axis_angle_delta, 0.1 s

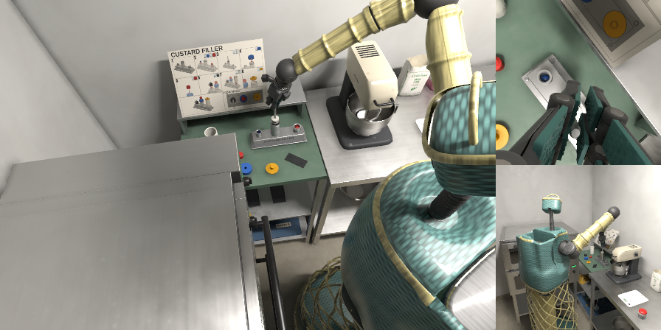R 802 -105 239, 34 5 -94, 15 -99 0, 9. Base. Camera 18 475 1213, 49 -26 -83, -57 -82 -8

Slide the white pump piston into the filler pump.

position: -0.1 0.0 -0.7; gripper: 0.6
base: 0.0 0.0 0.0
